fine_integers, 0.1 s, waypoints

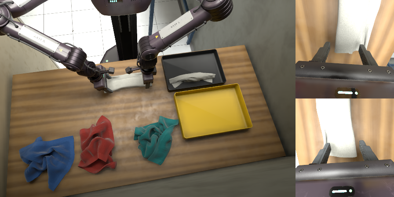R 405 -123 42, 0 34 -94, 100 0 -1, 70. L 406 68 44, 0 -1 -100, -100 0 0, 70. Base. Camera 838 -23 1012, -32 8 -94, 15 99 3
40478,-12349,4227,-20308,-20281,-3525,6963,40589,6808,4355,22158,-22208,74,7003,0,0,0

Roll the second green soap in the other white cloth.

40570,-12402,3958,-20368,-20335,-3571,6963,40673,6698,3998,22228,-22236,180,7003,2,-15,1
